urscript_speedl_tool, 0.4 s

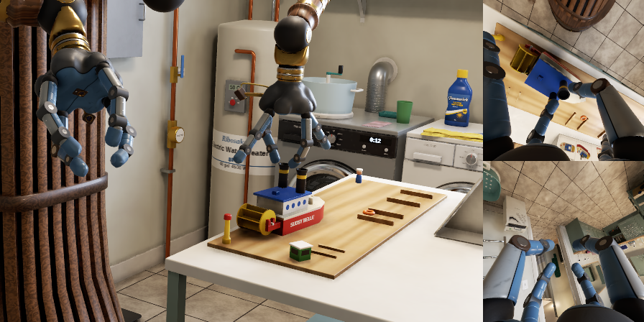R -201 219 1010, 34 67 -66, 65 -68 -35, 56, tips 0 -38 179, 38 0 179, 0 38 179, -38 0 179. L 118 340 1597, 0 100 0, -68 0 73, 34, tips 0 27 179, 145 0 159, 0 -27 179, -146 0 158. Base. Camera 498, 1 22 98, 100 -6 0

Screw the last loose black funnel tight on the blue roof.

speedl(in_tool([0.000, 0.000, 0.000, 0.00, 0.00, 0.00]), a=5) # right
rq_move(182) # right
set_thumb([0.000, 0.000, 0.000]) # right
set_index([0.000, 0.000, 0.000]) # right
set_middle([0.000, 0.000, 0.000]) # right
set_ring([0.000, 0.000, 0.000]) # right
speedl(in_tool([-0.001, 0.001, -0.002, -0.01, -0.02, -1.84]), a=5) # left
rq_move(211) # left
set_thumb([0.000, 0.000, 0.000]) # left
set_index([0.000, 0.000, 0.000]) # left
set_middle([0.000, 0.000, 0.000]) # left
set_ring([0.000, 0.000, 0.000]) # left
set_base([0.000, 0.000, 0.000])
